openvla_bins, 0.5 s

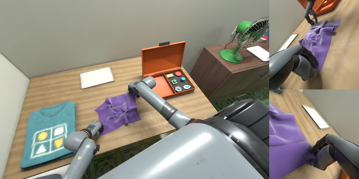R -9 27 891, -1 57 82, -73 -57 39, 14, tips 17 32 123, 25 62 124, 6 62 125, -14 63 121. L -211 261 722, 0 59 80, -23 78 -58, 16, tips 17 -31 124, 25 -64 125, 6 -63 125, -14 -63 121. Base. Camera 755, 0 -59 -81

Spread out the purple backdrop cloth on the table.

140 115 137 128 128 127 43 128 128 128 128 129 128 128 128 128 128 128 128 111 139 119 128 128 128 40 128 128 128 128 129 128 128 128 128 128 128 128 128 128 128
